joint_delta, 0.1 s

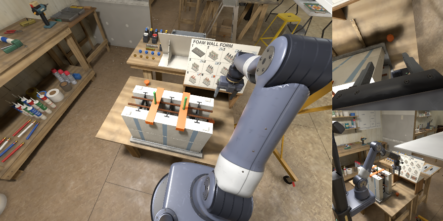R joints 4 39 78 0 62 -4, 550 -36 345, 0 0 -100, 0 -100 0, 75. Torso joints 574. Base. Head 13 56. Camera 11 169 908, 55 13 -83, 22 -97 0

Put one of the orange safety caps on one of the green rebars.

R511554508498435490500 B500500500
